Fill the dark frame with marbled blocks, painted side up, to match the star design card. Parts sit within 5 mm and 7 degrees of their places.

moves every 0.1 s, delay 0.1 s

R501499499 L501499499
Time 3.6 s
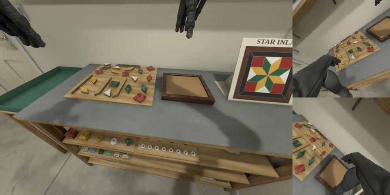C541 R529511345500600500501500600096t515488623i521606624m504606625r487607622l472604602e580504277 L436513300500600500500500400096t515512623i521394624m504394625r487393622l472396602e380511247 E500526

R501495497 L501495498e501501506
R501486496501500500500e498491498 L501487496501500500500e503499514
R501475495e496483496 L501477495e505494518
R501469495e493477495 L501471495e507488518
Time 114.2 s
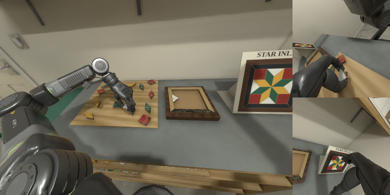C542 R601514320500600500558500581096t515488623i521606624m504606625r487607622l472604602e597508234 L468592340499600500412500547031t515475624i524432625m506427625r490457556l478458551e388554309 E536535

L556492517501480499500e528483528
L556492518502480499500e531482528
L556495518501479500500e533484527
L557495519501479500500e538483525
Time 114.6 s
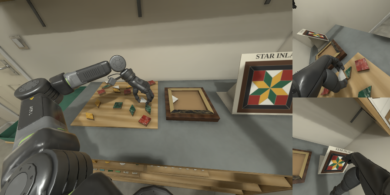C541 R601515321500600500558500581096t515488623i521606624m504606625r487607622l472604602e597508234 L490590348499600499402500521031t515475624i524432625m506427625r490457556l478458551e400549321 E536535

L556496519501479499500e540483523
L556498519501480499500e543483521
L555499519501480499500e547484520
L556501519501480500500e551485518
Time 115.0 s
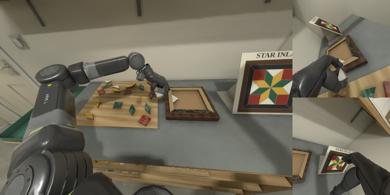C542 R601515321500600500558500581096t515488623i521606624m504606625r487607622l472604602e597508234 L513588356500600499400500493031t515475624i524432625m506427625r490457556l478458551e416541331 E536535

L556503519501481500500e553485514
L556506518501482500500
L555508518502484499500t501490498i499503500
L549510515501487499500
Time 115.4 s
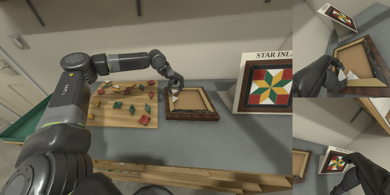C542 R601515320500600500558500581096t515488623i521606624m504606625r487607622l472604602e597508234 L536590364499600499406499467031t515475624i524432625m506427625r490457556l478458551e437535337 E536535

L542509513501490500500
L530507509501493500500t501491498
L519504506m500506498
L508502503t501492498i499502499
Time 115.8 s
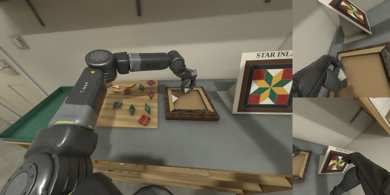C542 R601515320500600500558500581096t515488623i521606624m504606625r487607622l472604602e596508234 L553594369500600499411499454031t516475624i524432625m506427625r490457556l478458551e456536338 E536535

L503500501501499500500
Lm501507498
Lt500490498i499503500
Lt500489498m501508498
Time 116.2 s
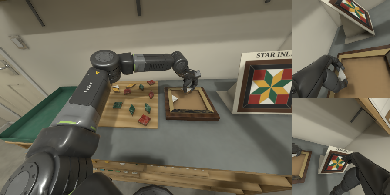C542 R601515320500600500558500581096t515488623i521606624m504606625r487607622l472604602e597508234 L555595370500600500412499452031t516475624i524432625m506428625r490457556l478458551e459536338 E536535

hold
hold
Lt500491498m500507498
Lt500492498m500506498
Lt500493498i499502499
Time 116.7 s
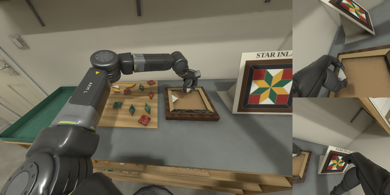C542 R601515320500600500558500581096t515488623i521606624m504606625r487607622l472604602e596508234 L555595370500600500412500452031t516475624i524432625m506427625r490457556l478458551e459536338 E536535

Lt500493499m501505499
L499501499m501506499
L498505499500500499500t500490498i499503499m501507498
L497509498499499499500m500508498e498501500
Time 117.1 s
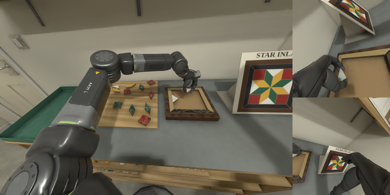C542 R601515320500600500558500581096t515488623i521606624m504606625r487607622l472604602e596508234 L555595370500600500412500452031t516476624i524432625m506427625r490457556l478458551e459536338 E536535

L497511498m500507498
L498510499i499502500
L499509499
L499505499t500496499i499501500m500504499
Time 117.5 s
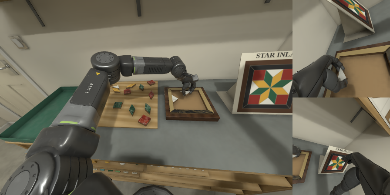C541 R601515320500600500558500581096t515488623i521606624m504606625r487607622l472604602e597508234 L555600370500600499413500452031t515475624i524432625m506427625r490457556l478458551e458537338 E536535

Lt500501500i500500499m500501500
Li500499500m500499500
Lt500501500i500498500m500498500
Lt500502500i500497500m500498500
Lt500503500i500497500m500497500
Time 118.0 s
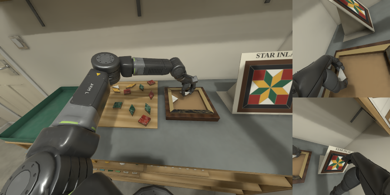C541 R601515320500600500558500581096t515488623i521606624m504606625r487607622l472604602e597508234 L554601370500600499413500452034t515477624i524431625m505426625r490457556l478458551e458538339 E536535

Lt500509500i500490500m501492500r500500503l501502502
L500499499i499489500m501491499r500501504l500501503
Li499493500m501495500r500502507l501502505
Lm500501500l500501504
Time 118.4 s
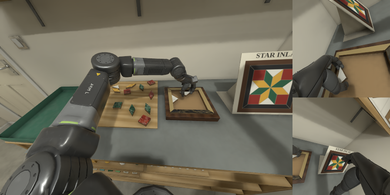C541 R601515320500600500558500581096t515488623i521606624m504606625r487607622l472604602e597508234 L554601370500600499413500452050t515484624i524421625m506418625r490458558l478459553e458538339 E536535

L503499499500502500500r500500503l500500502
L509500498501507500500r500500502l500500502
L510501496501511500500m500501500r500500502
L506500493501514500500
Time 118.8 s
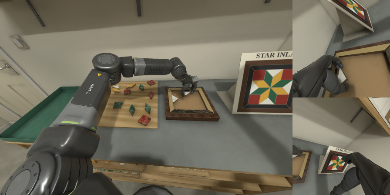C541 R601515320500600500558500581096t515488623i521606624m504606625r487607622l472604602e597508234 L556601370500600499411500455053t515486624i523419625m506419625r490459564l478460557e460539339 E536535

L499499492501516500500r500500502l501500501
L494498492500518500500
L492499493500519500500t500495500i500506500m500505500l501501501
L492499496500520500500t500489500i500511500m500511500
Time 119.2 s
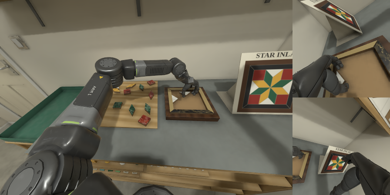C541 R601515320500600500558500581096t515488623i521606624m504606625r487607622l472604602e597508234 L557602367500600500403500476052t515486624i523419625m506419625r490459566l479460559e459543339 E536535

L494499499500519500500t500497500i500501501m500501500r500500499
L496499501499517500500t500493499i500502500m500503499r500500498l500499499
L498499503500512500500t500498500i500503500m500504500r500501500l500500501
L499499506500506500500t500497500m500504500l500500501
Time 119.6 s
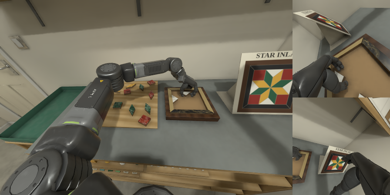C541 R601515320500600500558500581096t515488623i521606624m504606625r487607622l472604602e597508234 L554602367500600500400500501040t515479624i523424625m506425625r490459565l479461559e459549340 E536535

L500499508i500504500m500503500r500500501
L501498509t500497500i500501500e509499499
L501498508t499500500i500501500
L501498507t500498500i500501500m500501500
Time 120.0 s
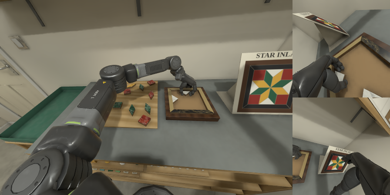C541 R601515320500600500558500581096t515488623i521606624m504606625r487607622l472604602e597508234 L554602370500600499400500507031t515476624i523430625m506430625r490460566l479461560e461550340 E536535

L500499505t500493498i500504499m500504499r500500497l500500498
L500499504t500499500i501500500m500501500r499500500l500500499
L500499502t500496500i500502500m500502500r500500499l500500499
Lt500498500m500501500r500500497l500500498
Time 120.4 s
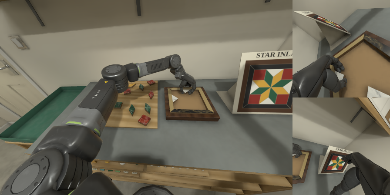C542 R601515320500600500558500581096t515488623i521606624m504606625r487607622l472604602e596508234 L554602373500600499400500507026t516472623i524432625m506432625r490460565l479461559e463550339 E536535

L499499499r500500497
L499499496t499497500m500502500r500500497l501499497
L499499494t499498500r500499498
Lt499499500l500499499
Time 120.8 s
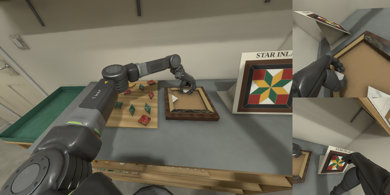C542 R601515320500600500558500581096t515488623i521606624m504606625r487607622l472604602e596508234 L554602373500600500400500507025t516472624i523433625m506432625r490460562l479461556e463550340 E536535

Lt500502500i500499500m500499500r500499500
Lt500505500i500497500m500498500r500499504l500500503
Lm500498500l500500503
Lr500500502l500500502
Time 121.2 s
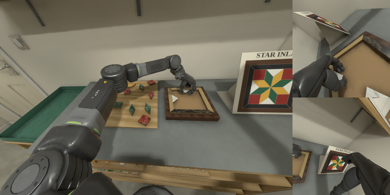C542 R601515320500600500558500581096t515488623i521606624m504606625r487607622l472604602e596508234 L554602372500600500400500507026t515473624i523432625m506432625r490459562l479460556e462550340 E536535

Lr500501501l500500501
hold
Lr500501501l500501501
hold
Lr500500501
L500497499
L500491499
L498485500t500504500i500496500m500496500
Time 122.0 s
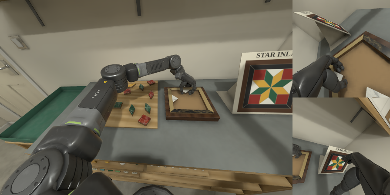C542 R601515320500600500558500581096t515488623i521606624m504606625r487607622l472604602e596508234 L554602372500600500400500507030t515476624i523430625m506431625r490460566l478461559e462550340 E536535

L485482504500496500500t500510500i500491500m500490500
L470485508500492500500t500511500i500490500m500489500
L457488513500488500500e459489500
L450491515500486500500
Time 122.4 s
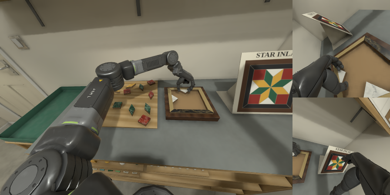C542 R601515320500600500558500581096t515488623i521606624m504606625r487607622l472604602e596508234 L548596374500600500400500501047t515484624i523422625m506422625r490460566l478461559e456547340 E536535

L446493517500485500500
L445495516500485500500
L446495517500485500500
L447495516500485501500e461498490
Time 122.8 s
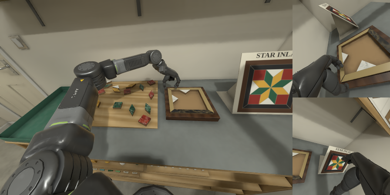C542 R601515320500600500558500581096t515488623i521606624m504606625r487607622l472604602e597508234 L528593381501600500402501481053t515487624i523420625m506419625r490460566l478461559e437545338 E536535

L446495517500485501500e463497488
L447495516500486501500e464499486
L446495516500485500500e466503486
L446496516500485500500e469504486
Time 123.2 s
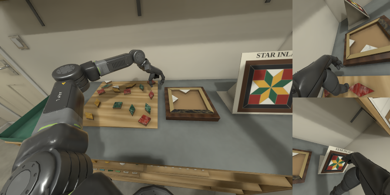C542 R601515320500600500558500581096t515488623i521606624m504606625r487607622l472604602e597508234 L506592388500600500408500461053t515487624i523420625m506419625r490460566l478461559e421544333 E536535

L446496517500485500500e471503485
L446497516500485501500
L446498516500484501500
L447499516500484501500
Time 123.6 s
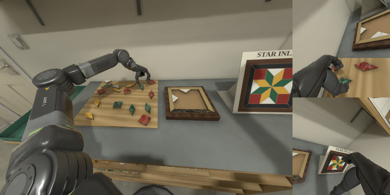C542 R601514320500600500558500581096t515488623i521606624m504606625r487607622l472604602e597508234 L484590395501600500418500442053t515487624i523420625m506419625r490460566l478461559e408545327 E536535

L446500516500485500500
L446501516500486500500
L446502516500485501500
L447504515500485501500
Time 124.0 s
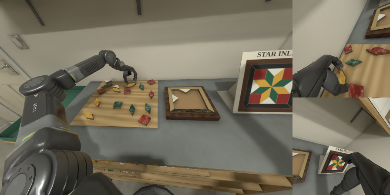C542 R601514320500600500558500581096t515488623i521606624m504606625r487607622l472604602e597508234 L461591402501600500433500426053t515487624i523420625m506419625r490460566l478461559e400549321 E536535

L447507515500486501500e489502491
L449508515501487500500
L454508514501489500500
L461510511500492500500
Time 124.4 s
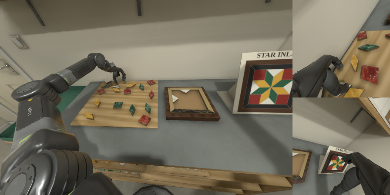C542 R601515320500600500558500581096t515488623i521606624m504606625r487607622l472604602e597508234 L440594409500600500449500414053t515487624i523420625m506419625r490460566l478461559e396551318 E536535

L473507507500495500500
L482504504501497501500
L491500501
hold
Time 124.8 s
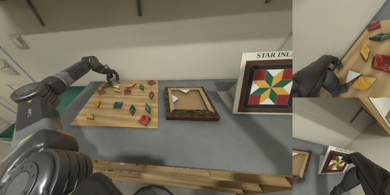C542 R601515320500600500558500581096t515488623i521606624m504606625r487607622l472604602e597508234 L428598413500600500457500410053t515487624i523420625m506419625r490460566l478461559e395552317 E536535

L500499499500500500500
hold
hold
L501498498
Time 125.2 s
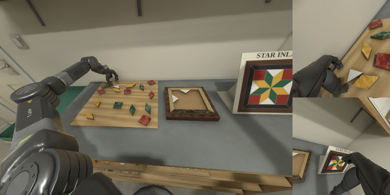C542 R601515320500600500558500581096t515488623i521606624m504606625r487607622l472604602e597508234 L427598413500600500457500410053t515487624i523420625m506419625r490460566l478461559e395552317 E536535

hold
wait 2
L499504501
L499510503
L499513502
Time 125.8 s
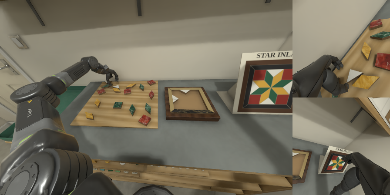C542 R601515320500600500558500581096t515488623i521606624m504606625r487607622l472604602e597508234 L427599413500600500457500410053t515487624i523420625m506419625r490460566l478461559e395552317 E536535

L500511501
L501509498
L504507497
L506503496
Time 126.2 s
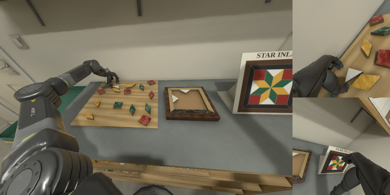C542 R601515320500600500558500581096t515488623i521606624m504606625r487607622l472604602e597508234 L427604414500600500457500410053t515487624i523420625m506419625r490460566l478461559e396552318 E536535

L508500495
L508498493
L508498492
L507498491
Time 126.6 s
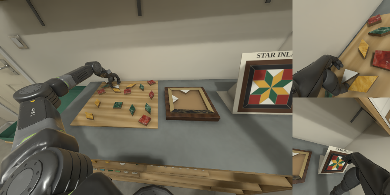C542 R601515320500600500558500581096t515488623i521606624m504606625r487607622l472604602e597508234 L429606413500600500457500410053t515487624i523420625m506419625r490460566l478461559e395553317 E536535

L506498491
L505498492
L505498493
L504498495
